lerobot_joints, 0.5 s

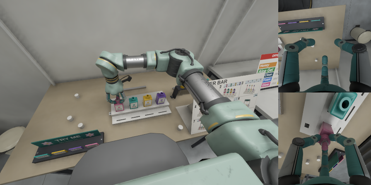R joints 90 9 -90 93 -125 109 55, 470 34 951, 0 0 -100, -99 10 0, 23, tips 0 -19 146, 17 10 147, -16 10 146. L joints 120 83 -94 114 -135 148 89, 335 461 1099, -1 0 -100, -42 91 0, 58, tips 0 37 147, 32 -18 146, -33 -18 147. Torso joints 366. Base. Head -12 48. Camera 103 -13 1399, 66 -14 -74, -21 -98 0
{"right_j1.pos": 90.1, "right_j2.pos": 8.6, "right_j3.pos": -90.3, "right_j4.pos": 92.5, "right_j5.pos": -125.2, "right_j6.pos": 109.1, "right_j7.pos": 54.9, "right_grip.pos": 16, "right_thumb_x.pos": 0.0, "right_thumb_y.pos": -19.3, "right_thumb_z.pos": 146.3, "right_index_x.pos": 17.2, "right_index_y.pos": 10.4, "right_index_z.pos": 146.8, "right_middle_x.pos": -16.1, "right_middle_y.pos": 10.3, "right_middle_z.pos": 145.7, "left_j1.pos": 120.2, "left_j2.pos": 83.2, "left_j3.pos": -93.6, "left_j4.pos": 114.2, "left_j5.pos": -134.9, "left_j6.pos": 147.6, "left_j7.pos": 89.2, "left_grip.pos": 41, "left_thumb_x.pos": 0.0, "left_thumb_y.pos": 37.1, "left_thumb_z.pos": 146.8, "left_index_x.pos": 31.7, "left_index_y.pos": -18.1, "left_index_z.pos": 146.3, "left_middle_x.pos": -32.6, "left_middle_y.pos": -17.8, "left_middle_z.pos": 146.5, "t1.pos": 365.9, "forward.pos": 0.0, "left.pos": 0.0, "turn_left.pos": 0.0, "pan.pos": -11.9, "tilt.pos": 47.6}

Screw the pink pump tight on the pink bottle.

{"right_j1.pos": 84.4, "right_j2.pos": 8.3, "right_j3.pos": -81.8, "right_j4.pos": 92.4, "right_j5.pos": -136.5, "right_j6.pos": 120.5, "right_j7.pos": 113.1, "right_grip.pos": 6, "right_thumb_x.pos": 0.0, "right_thumb_y.pos": -3.1, "right_thumb_z.pos": 138.9, "right_index_x.pos": -3.8, "right_index_y.pos": -2.5, "right_index_z.pos": 134.8, "right_middle_x.pos": 1.9, "right_middle_y.pos": -0.9, "right_middle_z.pos": 135.4, "left_j1.pos": 120.9, "left_j2.pos": 82.9, "left_j3.pos": -93.8, "left_j4.pos": 113.8, "left_j5.pos": -135.5, "left_j6.pos": 148.7, "left_j7.pos": 88.3, "left_grip.pos": 41, "left_thumb_x.pos": 0.0, "left_thumb_y.pos": 37.5, "left_thumb_z.pos": 146.1, "left_index_x.pos": 32.5, "left_index_y.pos": -17.4, "left_index_z.pos": 146.7, "left_middle_x.pos": -33.1, "left_middle_y.pos": -17.9, "left_middle_z.pos": 146.3, "t1.pos": 362.0, "forward.pos": 0.0, "left.pos": 0.1, "turn_left.pos": 0.0, "pan.pos": -11.9, "tilt.pos": 47.6}
